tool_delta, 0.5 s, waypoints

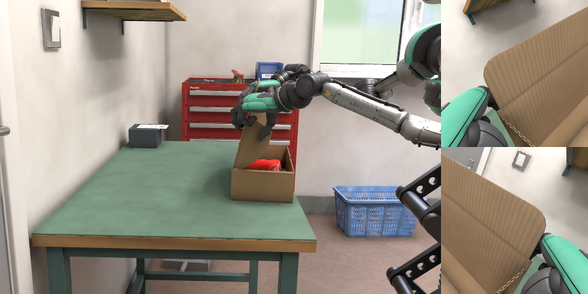R 106 189 1311, -30 88 -36, -88 -40 -27, 48, tips 16 16 124, 24 78 126, 6 78 125, -10 40 66, -21 39 59. L 79 192 1028, -21 88 43, 81 40 -43, 46, tips 16 -18 124, 24 -78 126, 6 -78 125, -10 -41 66, -22 -39 60. Base. Camera 1152, 0 22 97, 100 -2 0

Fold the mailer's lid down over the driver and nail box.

R509463516500500500499t501500501i501499499m500500500r500500500l500500500 L507536516500500500501t501501500i500500499m500500500r500500500l500500500 B500500500
